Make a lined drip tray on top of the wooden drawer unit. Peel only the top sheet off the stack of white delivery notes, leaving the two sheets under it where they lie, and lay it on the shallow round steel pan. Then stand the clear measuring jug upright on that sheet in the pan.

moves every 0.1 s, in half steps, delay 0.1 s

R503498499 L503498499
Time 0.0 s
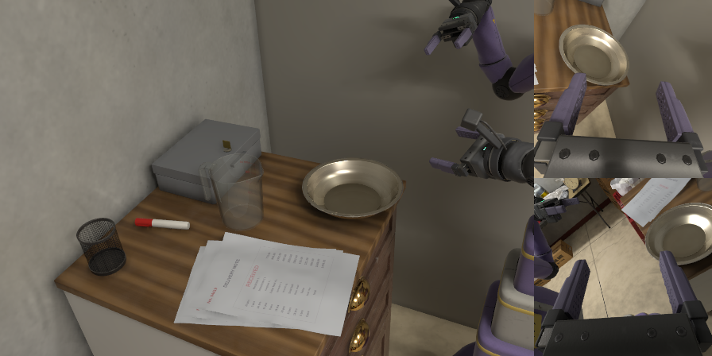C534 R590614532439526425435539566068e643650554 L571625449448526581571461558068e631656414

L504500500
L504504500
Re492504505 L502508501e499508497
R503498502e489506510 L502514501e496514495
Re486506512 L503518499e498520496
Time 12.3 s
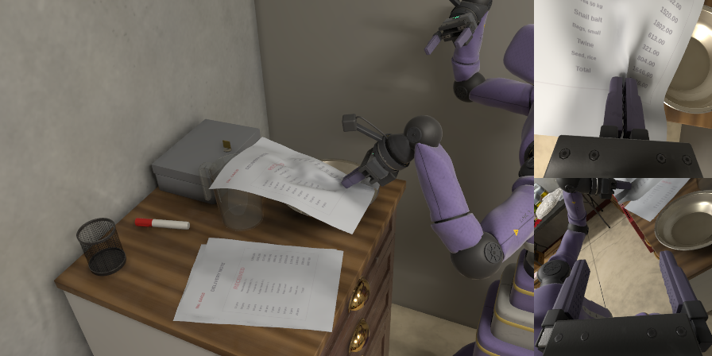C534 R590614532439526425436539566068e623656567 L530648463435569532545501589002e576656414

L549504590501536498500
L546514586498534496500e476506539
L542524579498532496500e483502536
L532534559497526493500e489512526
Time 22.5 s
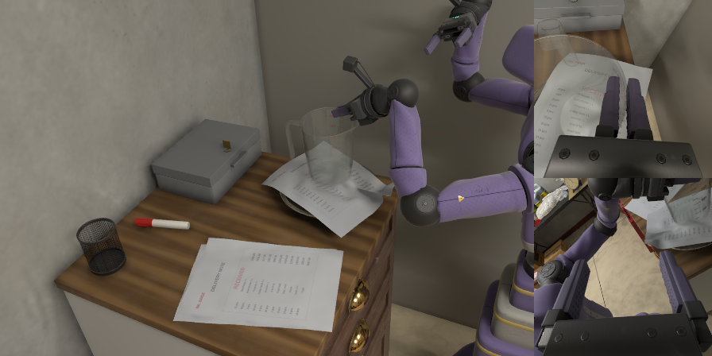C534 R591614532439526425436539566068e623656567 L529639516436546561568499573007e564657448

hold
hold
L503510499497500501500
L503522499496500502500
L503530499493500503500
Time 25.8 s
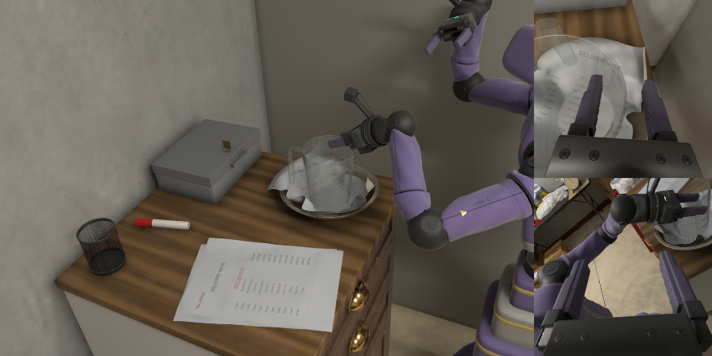C534 R591614532439526425436539566068e623656567 L529658516434548558568504573038e567668443

L507484492
L514468488501502498500
L522452483499500497500
L532450477496498495500
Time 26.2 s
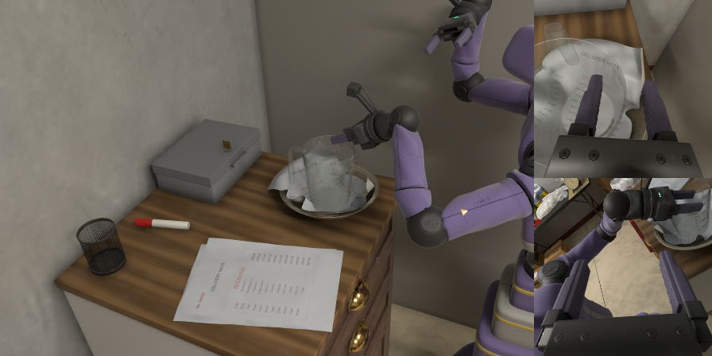C534 R591614532439526425436539566068e623656567 L532651513435549558568504573038e566664443

L544454470493496489500
L557462459490494482500e492454505
L570470453486492477500e495440490
L567476454484492476500e498436485
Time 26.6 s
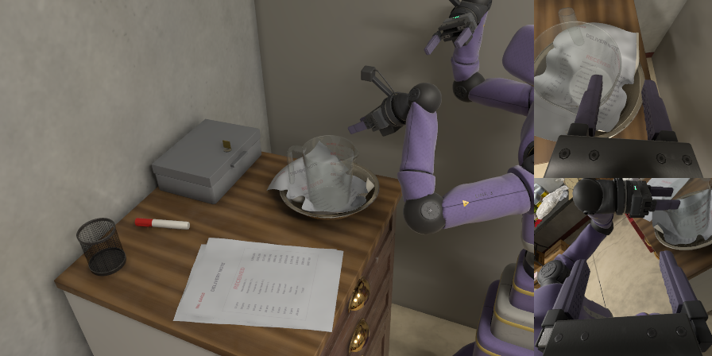C534 R590614532439526425436539566068e623656567 L544643505439560551565501576038e565653442

L560480459486494480500e502442485
L545486468489494484500e504454486
L531492479493496489500e504468493
L518496490497498493500
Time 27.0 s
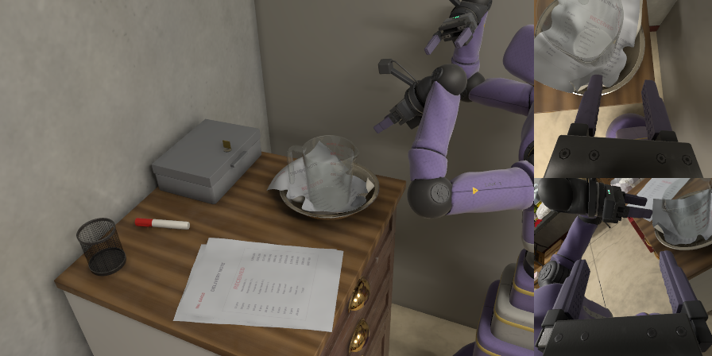C534 R591614532439526425435539566068e623656567 L554640498445571544562500579038e565643439

hold
L503498499
hold
hold
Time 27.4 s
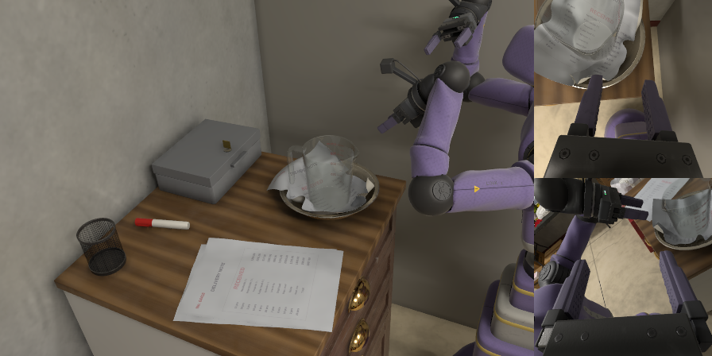C534 R590614532439526425436539566068e623656567 L554640498445572543562500579038e565643439

hold
hold
hold
hold
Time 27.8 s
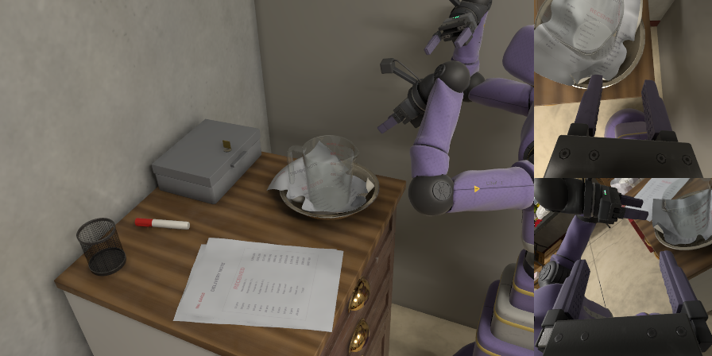C534 R591614532439526425436539566068e623656567 L554640498445572543562500579038e565642439

hold
hold
hold
hold
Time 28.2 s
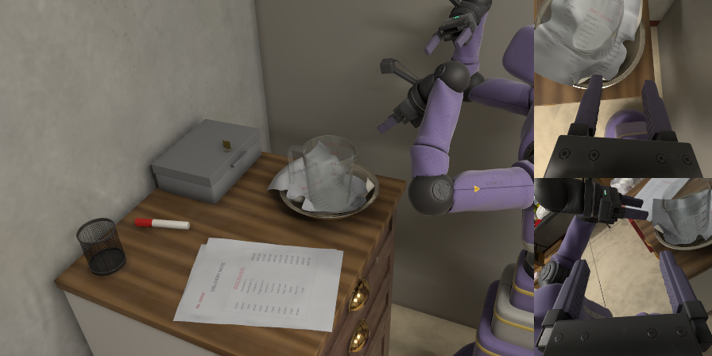C534 R591614532439526425436539566068e623656567 L554640498445572543562500579038e565643439

done
